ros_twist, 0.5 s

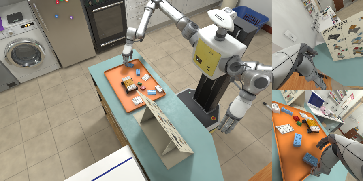R 559 -390 65, 1 0 -100, 81 59 1, 77, tips 11 4 134, 26 97 135, 7 97 135, -11 44 71. L 424 458 291, 0 0 -100, -91 -42 0, 104, tips 9 10 133, 25 -112 135, 6 -113 135, -11 -113 131. Base. Camera 977 632 1089, -25 -55 -79, -88 47 -5

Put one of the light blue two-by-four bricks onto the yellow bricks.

right_twist: {linear: {x: -0.001, y: 0.000, z: -0.012}, angular: {x: 0.01, y: 0.00, z: 0.02}}
right_gripper: {position: 0.076}
right_thumb: {thumb_x: 0.000, thumb_y: 0.000, thumb_z: 0.000}
right_index: {index_x: 0.000, index_y: 0.000, index_z: 0.000}
right_middle: {middle_x: 0.000, middle_y: 0.000, middle_z: 0.000}
right_ring: {ring_x: 0.000, ring_y: 0.000, ring_z: 0.000}
left_twist: {linear: {x: 0.000, y: 0.001, z: 0.000}, angular: {x: 0.00, y: 0.00, z: 0.00}}
left_gripper: {position: 0.104}
left_thumb: {thumb_x: 0.000, thumb_y: 0.000, thumb_z: 0.000}
left_index: {index_x: 0.000, index_y: 0.000, index_z: 0.000}
left_middle: {middle_x: 0.000, middle_y: 0.000, middle_z: 0.000}
left_ring: {ring_x: 0.000, ring_y: 0.000, ring_z: 0.000}
cmd_vel: {linear: {x: 0.000, y: 0.000}, angular: {z: 0.000}}
